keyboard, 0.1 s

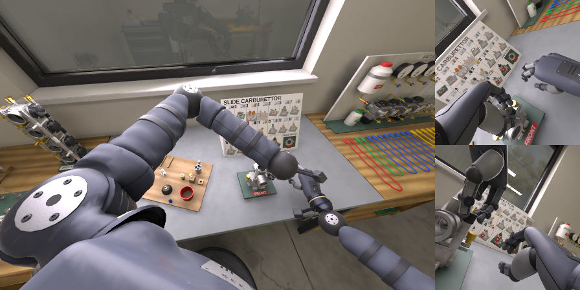R 317 559 331, -16 70 70, 5 -70 71, 23, tips 15 28 124, 24 66 125, 6 66 126, -10 40 66, -21 39 60. L 215 505 301, 0 100 0, -35 0 -94, 20, tips 15 -29 124, 24 -64 125, 7 -64 125, -9 -40 63, -21 -39 58. Base. Head 32 48. Camera 632, 0 74 67, 100 0 0

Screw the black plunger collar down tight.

L> x1 thumb 0 -2 0 index 0 1 0 middle 0 2 0 ring 0 0 1
